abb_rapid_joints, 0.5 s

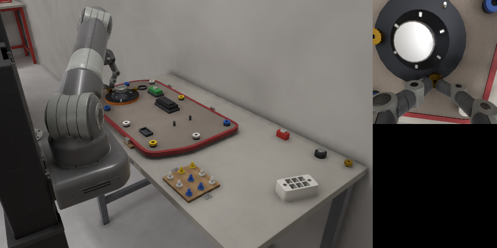R joints -60 63 23 47 -52 92 -139, 340 675 945, 5 -6 -100, -98 -18 -4, 3, tips 0 -16 176, 30 124 157, 0 11 176, -30 125 157. Torso joints 763. Base. Camera -54 -757 1516, 44 76 -48, 86 -51 -2
MoveAbsJ [-60.0,62.5,22.9,46.9,-52.1,91.5,-139.1], vmax, fine, tool0;
g_MoveTo 3.3;
Set_thumb [0.0,-15.6,176.0];
Set_index [30.3,124.1,157.3];
Set_middle [0.0,11.0,175.9];
Set_ring [-30.3,124.8,156.7];
Set_torso [762.7];
Set_base [0.0,0.0,0.0];

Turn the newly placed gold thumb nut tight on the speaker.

MoveAbsJ [-63.2,62.3,15.1,46.4,-45.4,90.5,-84.5], vmax, fine, tool0;
g_MoveTo 9.1;
Set_thumb [0.0,-15.6,176.1];
Set_index [30.3,125.1,156.3];
Set_middle [0.0,16.4,180.1];
Set_ring [-30.3,125.0,156.5];
